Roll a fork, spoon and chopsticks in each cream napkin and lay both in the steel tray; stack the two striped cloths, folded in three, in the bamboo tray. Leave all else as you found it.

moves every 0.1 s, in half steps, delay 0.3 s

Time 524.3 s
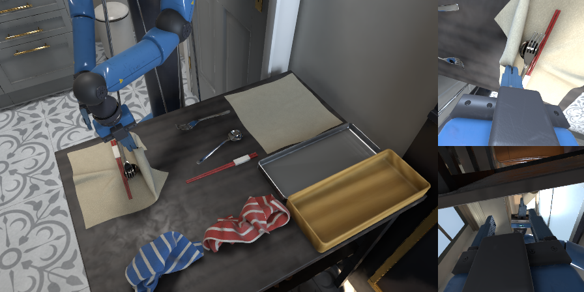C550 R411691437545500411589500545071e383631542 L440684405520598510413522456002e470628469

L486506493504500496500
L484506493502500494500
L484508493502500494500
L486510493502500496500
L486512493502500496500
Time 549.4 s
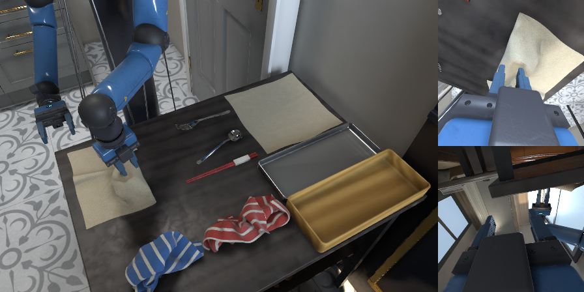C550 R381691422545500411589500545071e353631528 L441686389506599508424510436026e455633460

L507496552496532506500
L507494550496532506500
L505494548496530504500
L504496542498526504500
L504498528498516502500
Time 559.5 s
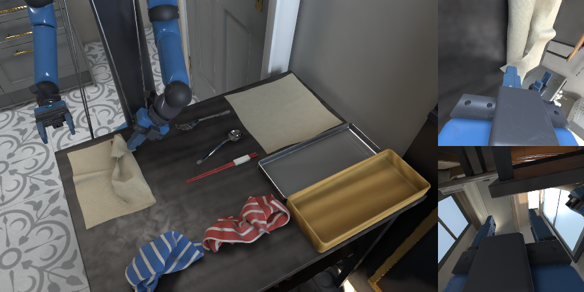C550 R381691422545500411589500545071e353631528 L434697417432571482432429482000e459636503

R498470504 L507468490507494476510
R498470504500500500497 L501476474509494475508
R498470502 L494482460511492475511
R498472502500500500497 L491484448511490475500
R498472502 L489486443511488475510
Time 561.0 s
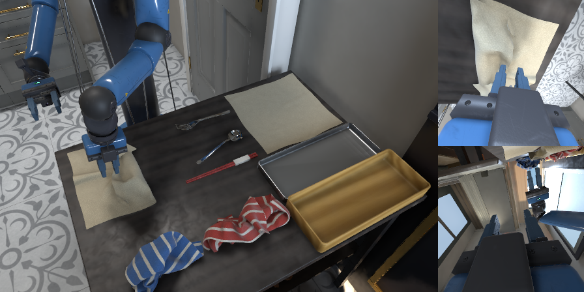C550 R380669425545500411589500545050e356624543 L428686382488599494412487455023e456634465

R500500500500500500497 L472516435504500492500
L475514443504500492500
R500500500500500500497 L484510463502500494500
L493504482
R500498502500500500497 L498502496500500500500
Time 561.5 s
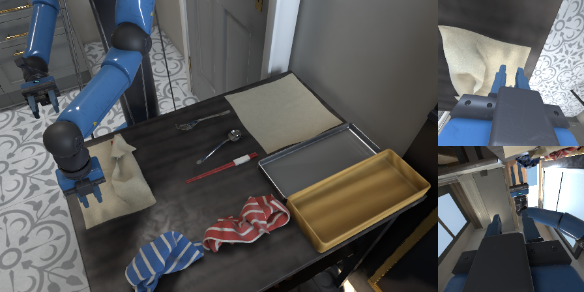C550 R380668425545500411589500545044e357624543 L420691364498600499411498454023e447623442

hold
R500500500500500500497
L500500500
R500500500500500500497
hold
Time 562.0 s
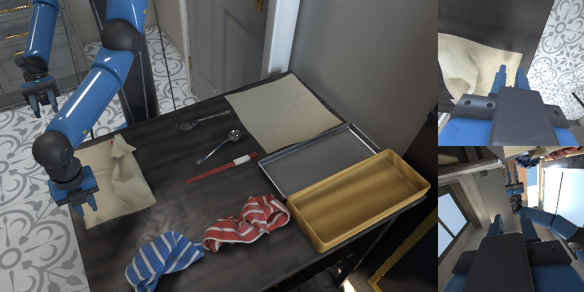C550 R380668425545500411589500545035e357623543 L418692360500600500411500454023e443617434

R500498500500500500497
R500498498
R498500494502502496497
R495500488506504492500
R493500482509506485497
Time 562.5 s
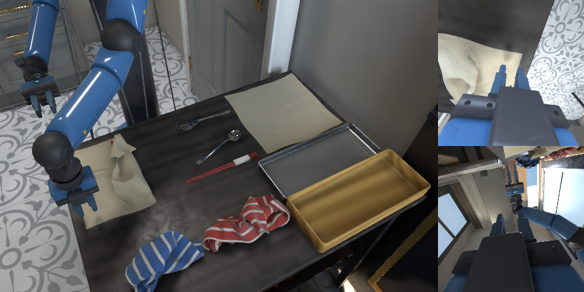C550 R379668425545500411589500545029e357624543 L418692360500600500411500454023e443617434

R489500477513508481500
R486500471515510477500
R486498465518512471500
R488500461522514465500
R488502459524516461500
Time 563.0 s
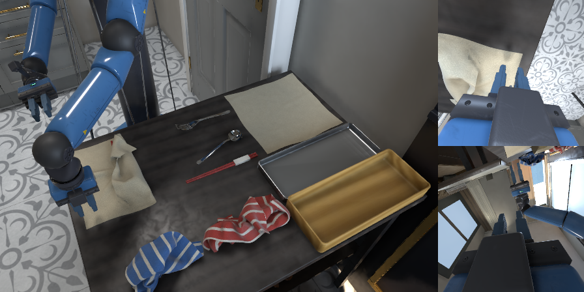C550 R377669420541502409591485540023e355625542 L418692360500600500411500454023e443617434

R488504455526516455500
R492504454527518450500
R498506456531520446500
R504510460535520442500
R510512461537522438500
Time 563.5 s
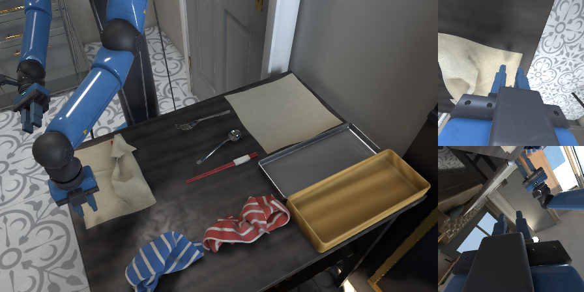C550 R374669409530510405581445520023e351627536 L418692360500600500411500454023e443617434

R518516465539524436500
R524522469542526434500
R529526474545530436500
R533528482547532439500
R533530488547534445500
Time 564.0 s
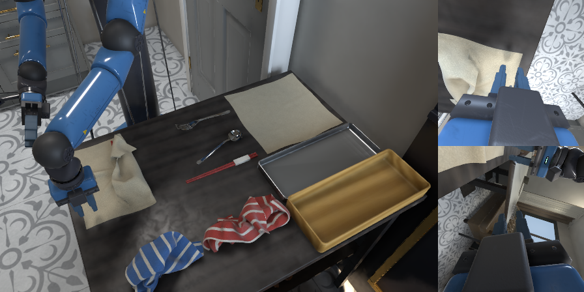C550 R377673398520528406537409481023e346631527 L418692360500600500411500454023e443617434

R534532496549534449500
R534530504550534455500
R537526510548534459500
R537522516548536465500
R533518522549534471500
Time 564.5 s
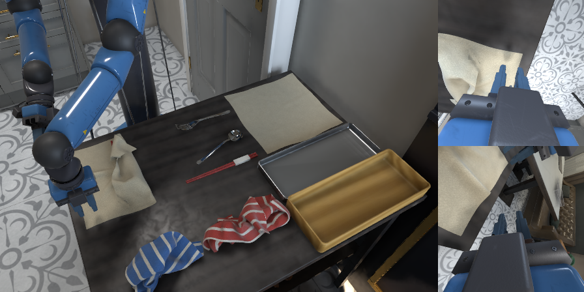C550 R386681394515558420476424440023e346635515 L418692360500600500411500454023e443617434

R525512525545532480500
R513508523543532486500
R505504522542530492500
R501498520538528496500
R497494520536526498500
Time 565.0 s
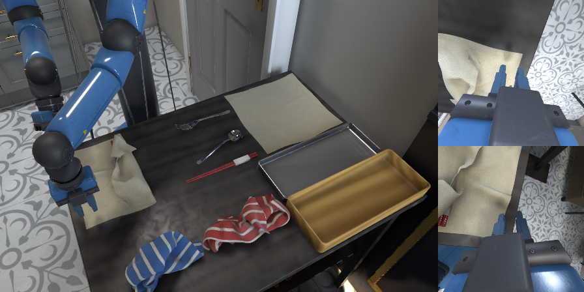C550 R394686399513584447438465430023e350637503 L418692360500600500411500454023e443617434

R495490522532524500500
R495488520530522502500
R495486518528518502500
R495482518524516503500
R497482516520514503500
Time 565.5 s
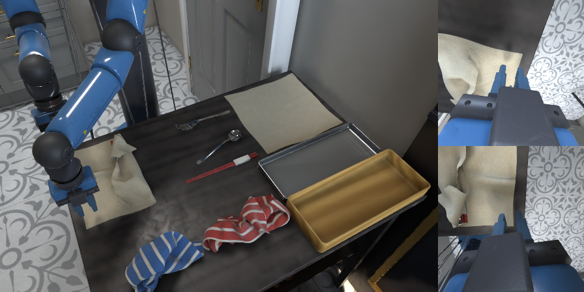C550 R394685405505597476420490441023e356638492 L418692360500600500411500454023e443617434

R497484514516512503500
R497486512514510501500
R499490510512508501500
R498492506508506502500
hold
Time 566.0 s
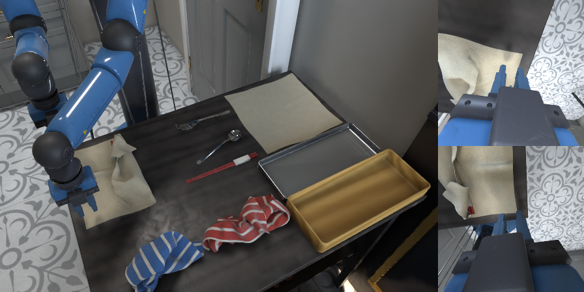C550 R393680409501600495412498452023e359637484 L418692360500600500411500454023e443617434

R500498502
hold
hold
hold
R502518500 L500506500
R502536500 L500514498
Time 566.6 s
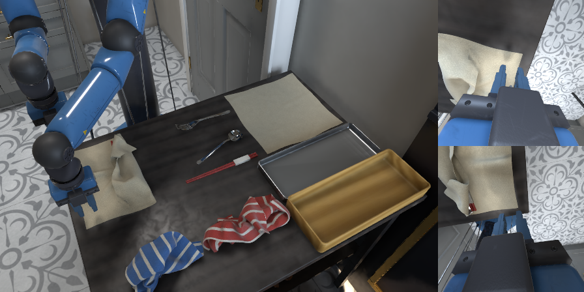C550 R393679411500600500411500455023e360636482 L418692360500600500411500454023e443617434

R502544500 L500518498
R504542500 L500516500
R504540502 L500516502
R502538502500500502500 L500516500
R502536500 L500514500
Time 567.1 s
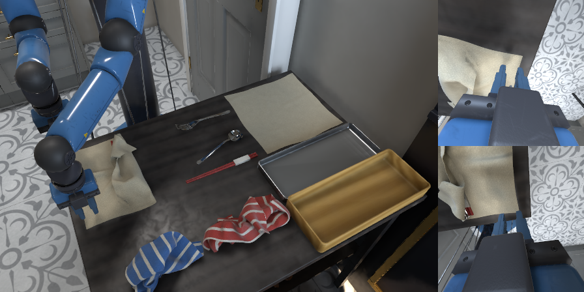C550 R393687411500600500411500455023e360637483 L418695359500600500411500454023e443616433

R502530500 L500512500
R500526500 L500508500
R500522500 L500504500
R500514500 L500502500500502500500
hold
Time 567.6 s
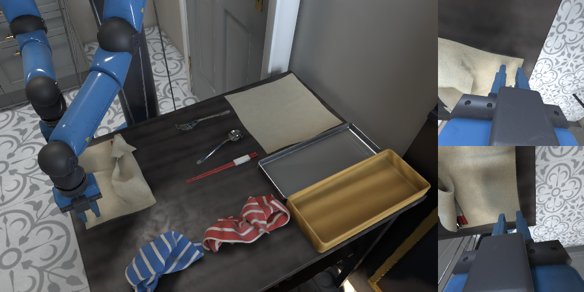C550 R394697411499600500411499455023e360637483 L418699360500600500411500454023e442614432

R500502500
hold
hold
hold
hold
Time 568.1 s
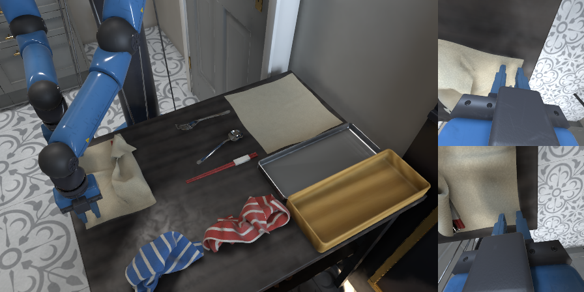C550 R394699411499600500411499455023e360637483 L418700359500600500411500455023e442614431

R500502502 L500502500
L500506500
L500506500
R500502500 L500506500
L500506500
R500502500500500500497 L500508500500500500497
L500506500
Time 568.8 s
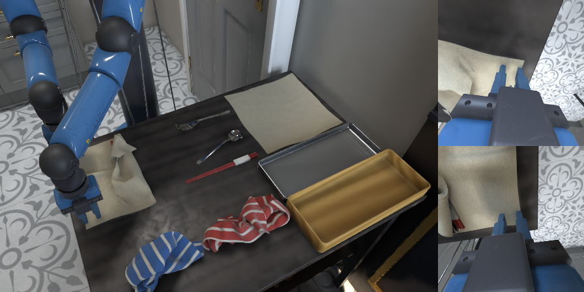C550 R394700411499600500411499455023e360637483 L418701359500600500411500455022e442613430

R500502498
R500502498 L500506502502500500497
R500502498
hold
R500502500500500500497 L502506502500500500497
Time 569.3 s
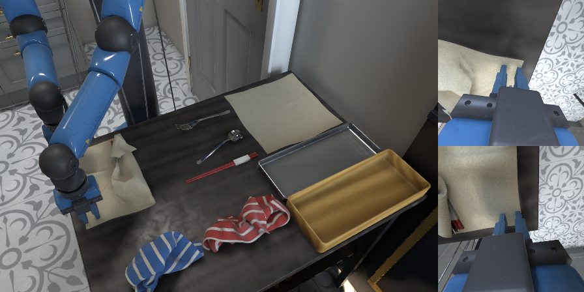C550 R394700411499600500411499455020e360637483 L418701359500600500411500455019e442613430

hold
R500502500500500500497 L502508504
hold
hold
hold
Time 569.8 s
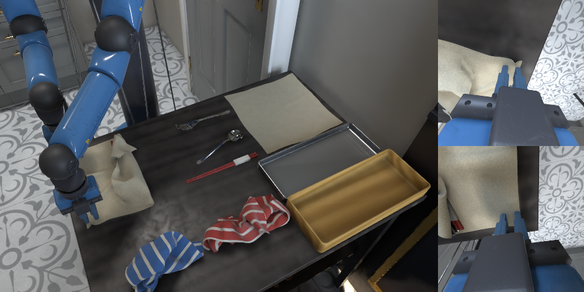C550 R394701411499600500411499455014e360637483 L418701359500600500411499455014e442613430

R500504500502500500497 L502506502502500498497
hold
L502508502
R500502500 L502508504500500500500
R500502500500500500497 L502508504500500500497
hold
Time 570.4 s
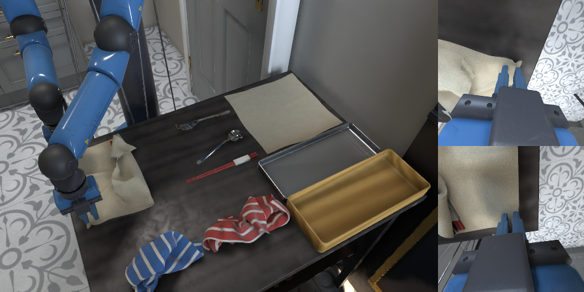C550 R394701411500600500411500455011e360637482 L418701359500600500411500455011e442612429

R500504500500500500503
L502506504
R500504500500500500497 L502506504502500500497
R500502500500500500497 L502508502
L502508502500498500505
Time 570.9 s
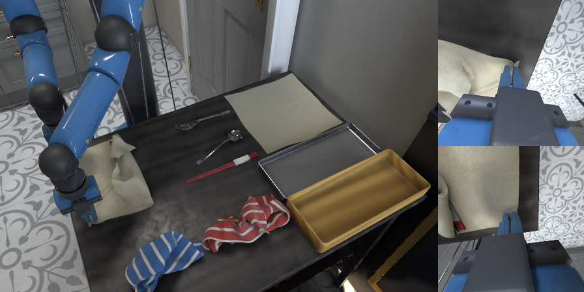C550 R394701411500600500411500455006e360637482 L418701359500600500411500455007e442613430

R500504498500500500505
R500504498500500500497 L502506502500500498497
hold
R500502500 L502508502
L500508502502500500500
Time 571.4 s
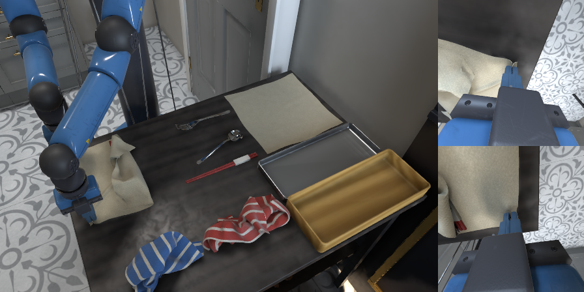C550 R394701411500600500411500455004e360637483 L418701359499600499411499454002e442613430

R500504500500500500507
R500504498500498500507 L502506502
hold
L502508502500500500507
R498502500
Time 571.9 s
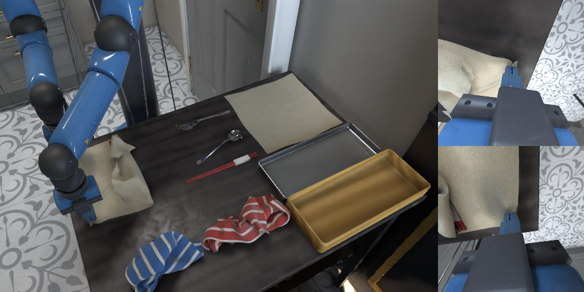C550 R394701411500600500411500455002e360637483 L418701359500600500411500455001e442612429

hold
R500502498
hold
hold
hold
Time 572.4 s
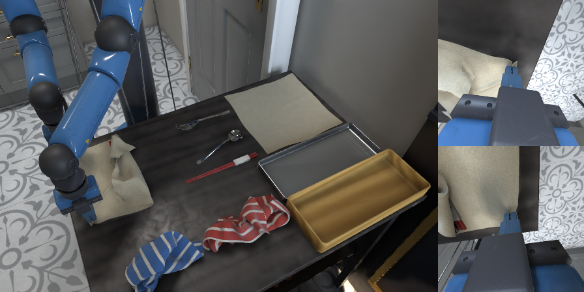C550 R394701411500600500411500454002e360637483 L418701359500600500411500455001e442613430

hold
R502492500 L504498504
R504482500502502500500 L506488506
R506476500 L508478504
R508474502 L510474505
R510472505 L512472507498500504500
R513472509 L515472509498500506500
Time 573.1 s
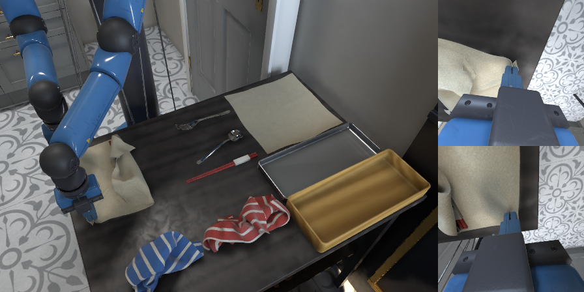C550 R394699411500600500411500455002e360637483 L419700360500600500411500455002e443615432

R517472511 L519472509496500508500
R521472511 L523472509496500508500
R523472511 L527472511496500508500
R525472513 L529472510495500510500
R527474517 L531474514493500512500
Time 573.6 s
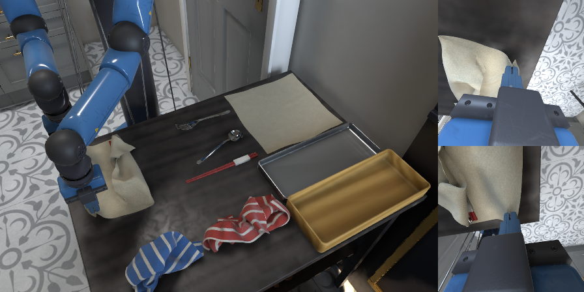C550 R398691413500600500411500455002e360637483 L422692362496600498411495455002e447621439

R529474516 L535476516493500512500
R533478518 L537478516495500514500
R535482520 L539480518493500516500
R537486520 L541484518493500516500
R539488520 L539490518493500514500
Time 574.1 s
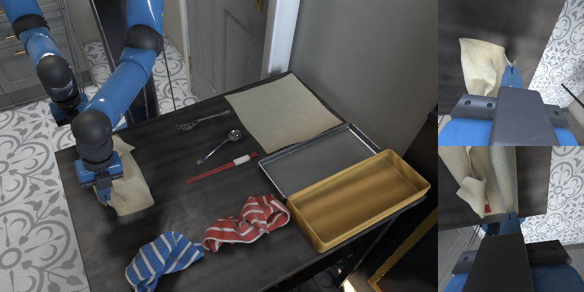C550 R405684416500600500411500455002e362636482 L431684365486599492412484455002e454628448

R539494520 L539496518493500514500
R537502520 L537502518491500517500
R537508520 L537508518491500517500
R535512518 L535512518491500517500
R533516516 L533516516493500516500
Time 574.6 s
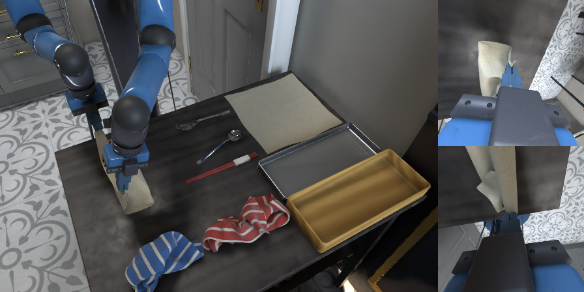C550 R415680422499600500411500455002e365636482 L442681370471595486416468457002e461632458

R529520514 L529520514493500516500
R527522513 L527522513493500514500
R525524513 L525526513493500514500
R521524511 L521526511493500514500
R517524509 L517526509493498512500
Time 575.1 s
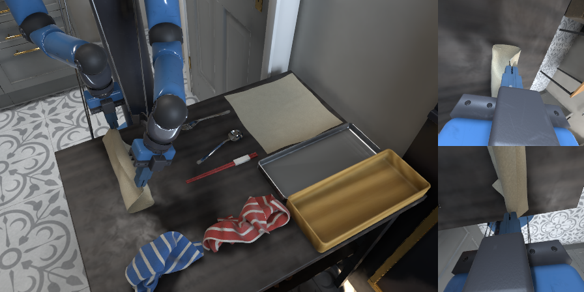C550 R424684426499600501411500455002e368636481 L451684375456587478422451461002e465635466

R512526507 L515526509493500510500
R512526507 L512524507495500510500
R510522505 L510522505
R506520506 L508522504498500502500
R504520504 L506520502
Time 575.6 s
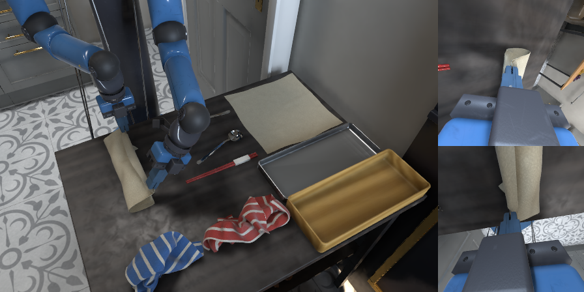C550 R430691429499600501411500455002e370635481 L456692377446579473429439464002e467635470

R504516502 L504514502
R504510502 L502510502
R502504502
hold
R500500500 L500500500500500502500
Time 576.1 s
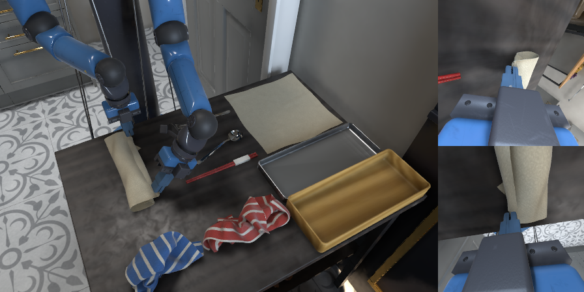C550 R432697430500600501411500455002e371635481 L459697378443577471431436465002e468635470

hold
hold
hold
hold
hold
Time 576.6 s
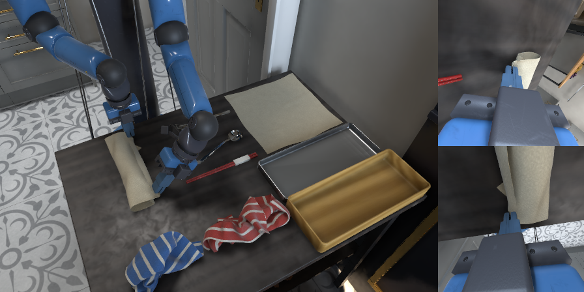C550 R432698430500600501411500455002e371635481 L459698378443577471432436465002e468635469

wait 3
R502502502 L504500502
R506506504 L506498504
R508506506498500498500 L508498506
R508506506 L506498504
L504498502
hold
hold
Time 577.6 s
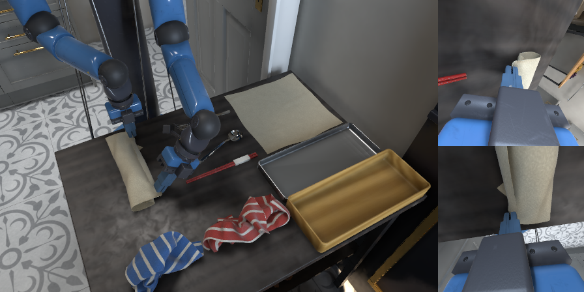C550 R433699431500600500411500455002e371635481 L460698379443577471432436465002e468635470

R500500500
R502500502500500500512 L500498500500500500512
R504500504 L500498502
R506500504 L502498502500498500500
R506498504500500502500 L502498502
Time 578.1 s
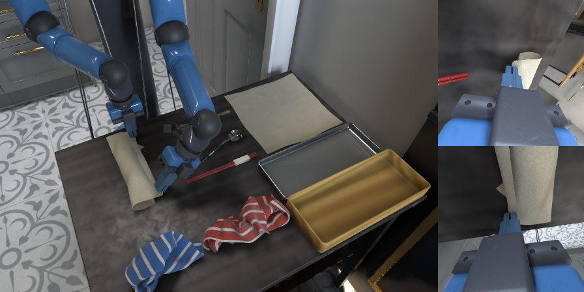C550 R434699431500600500411500455002e371635481 L460698379443577471432436465002e468635470

R506498502
R504500502 L502498502
R502500502502498498500 L504498502500500498500
R504500504 L508500504502500494500
R506500506502500496500 L510500505504500492500
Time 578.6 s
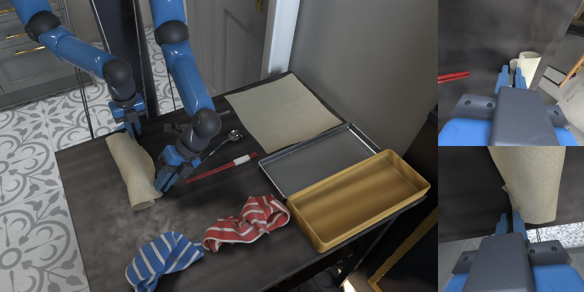C550 R435699432500600500411500455014e372635481 L461697380443577471432436465014e468635471

R510500505504500494500 L512500507506500492500
R510500505504500494500 L514500507506500492500
R512500505504500494500 L514500507505500490500
R510500507502500494500 L514500507505500490500
R508496506502500494500 L513498509505500488500
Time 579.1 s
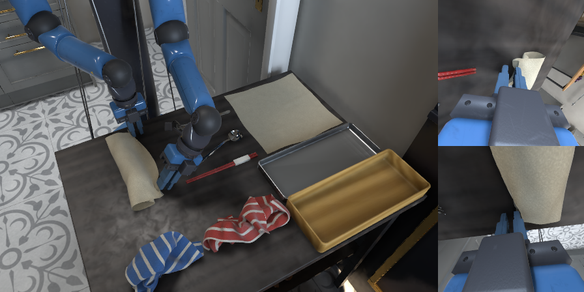C550 R437699433503600502411504454014e372635481 L464697381448581473428441463014e468636471

R506492504504500496500 L511492509505500488500
R502480500502500496500 L507484510507500486500
R496470496 L502476508509500483500
R490464495 L499470510511500481500
R486462495 L497466510511500479500
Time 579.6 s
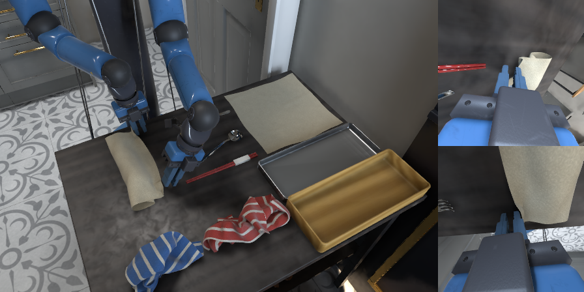C550 R440698434508600505412510454014e372635481 L467696383457587477422451460014e468636472

R480464493 L495466512509500479500
R471466488500500502500 L495468512509500481512
R453474481500500504500 L493476514509500483500
R435484475498500504500 L491482517509500483523
R422492472496500506500 L489486519509500483500
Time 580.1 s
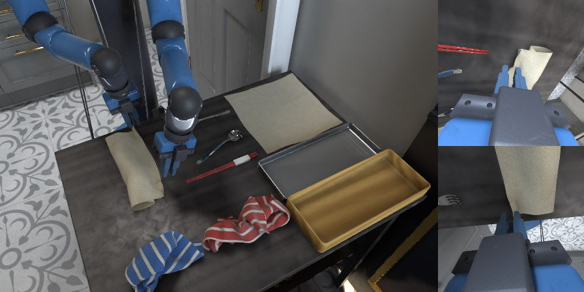C550 R436688433509599504412510454014e370635482 L466688386474596486415470456014e465636473

R414494469496500506500 L489488519509502483534
R412494467496500506500 L489488521509502485500
R412494469496500508500 L491488521507500486516
R418494470 L491490519507500488500
R430496474498500506500 L493490516507500488500
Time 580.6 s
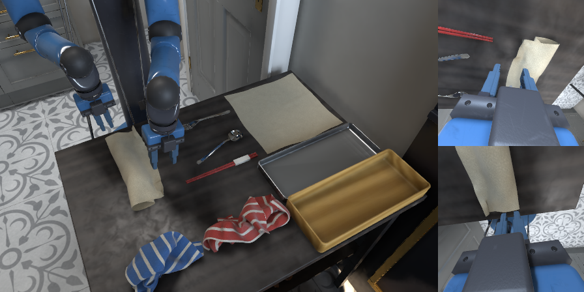C550 R416685425505600502411506454014e363637484 L464683391489599494412488455049e463636473

R453496483 L495494510504500492500
R473498491498500504500 L496498506502500496500
R490500497
L500498502
hold
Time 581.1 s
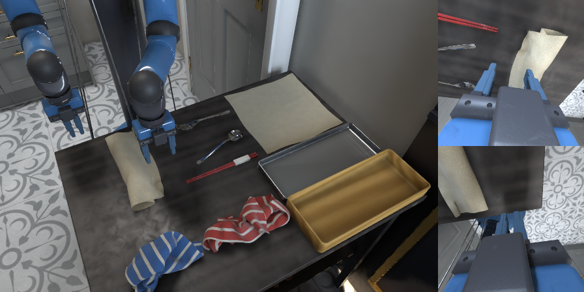C550 R398683419500600501411501454014e359637487 L462681395500600499411500454060e462636474

hold
L462508510500500500507
L425516520500500500514
L411518525
L411518525500500500520
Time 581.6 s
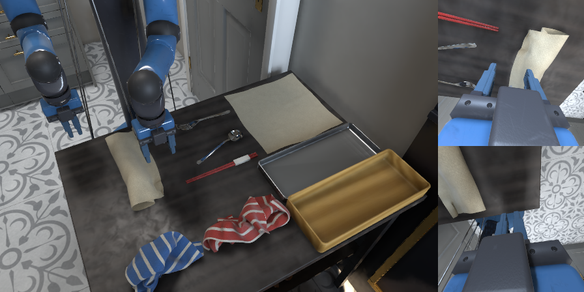C550 R397683418499600500411500454014e359637487 L461681396500600500411500454060e462636474

L419520524
L431522520
L451524513
L472526508
L488526503
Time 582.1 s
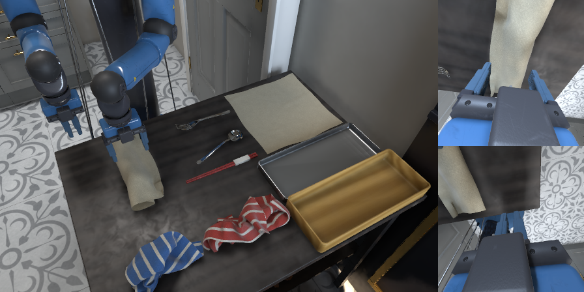C550 R397683418499600500411500454014e359637487 L438686402501600500411501454080e459637478

L494528502
L498528502
L498528502
L498526502
L498522502
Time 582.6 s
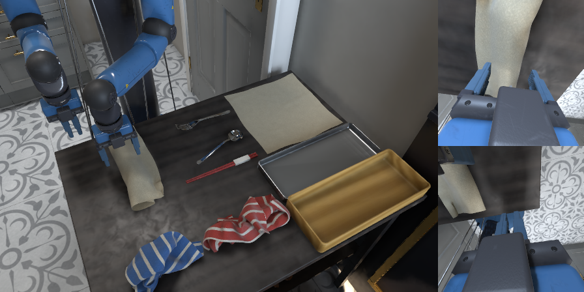C550 R397683418499600500411500454014e359637487 L432694404501600500411500454080e458637479

L500516500
L500508500
hold
hold
hold
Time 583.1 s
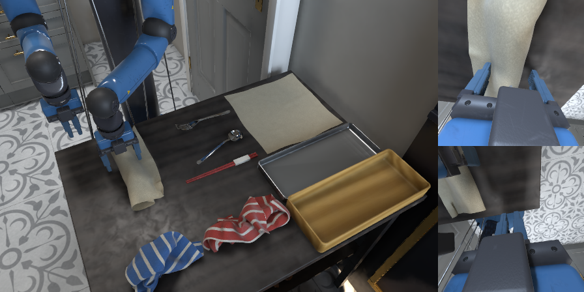C550 R397683418499600500411500454014e359637487 L432700404500600500411500454080e458637479

hold
L500500500500500500495
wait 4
L500500500500500500495
hold
hold
L500498500500500500495
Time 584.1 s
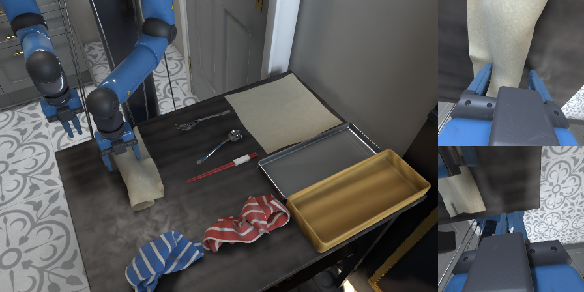C550 R397683418499600500411500454014e359637487 L432700404500600500411500454070e458637479

hold
L500500500500500500495
hold
L500500500500500500496
hold
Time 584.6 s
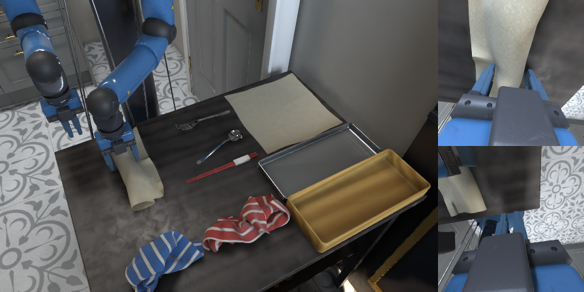C550 R397683418499600500411500454014e359637487 L432700404500600500411500455060e458637479

L500498500500500500495
hold
L500500500500500500495
hold
hold
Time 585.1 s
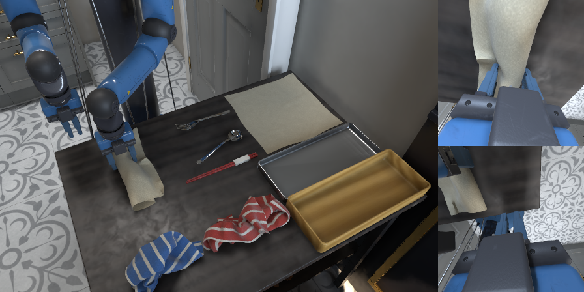C550 R397683418499600500411500454014e359637487 L432700404500600500411500455051e458637479

hold
L500500502500500502495
hold
L500500500500500500495
hold
hold
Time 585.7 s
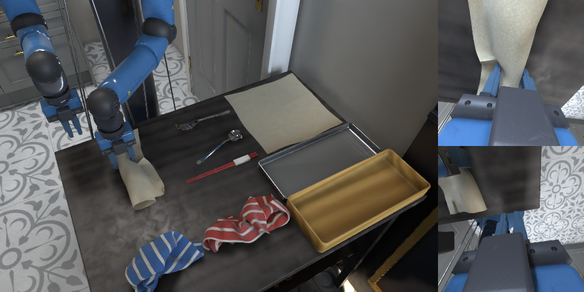C550 R397683418499600500411500454014e359637487 L432700404500600500411500454041e458637479

hold
L500498500500500500495
hold
L500500500500500500495
hold
hold
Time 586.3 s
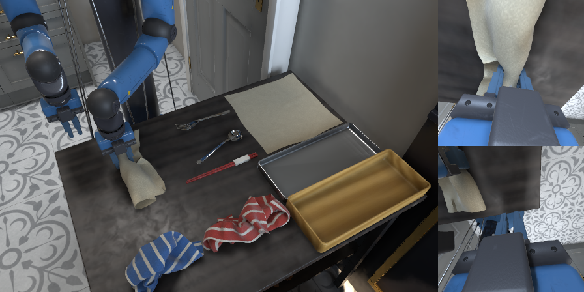C550 R397683418499600500411500454014e359637487 L432700404500600500411500455031e458637479

hold
L500500500500500500495
hold
L500500500500500500495
hold
